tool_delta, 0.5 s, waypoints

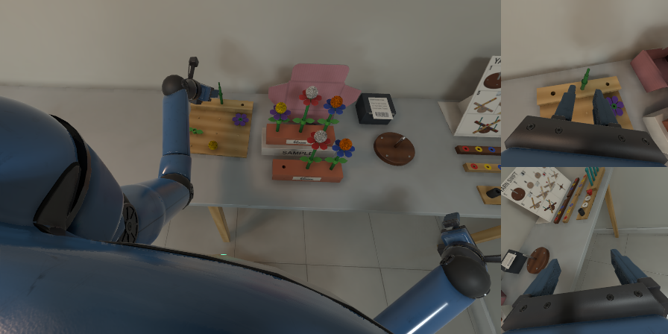R 562 642 157, 65 57 49, 39 30 -87, 94. L -151 659 704, 33 68 66, 90 0 -44, 34. Base. Camera 1604, 0 87 49, 100 0 0

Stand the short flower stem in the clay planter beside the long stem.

R500500500 L499501517500500500500 B500500500
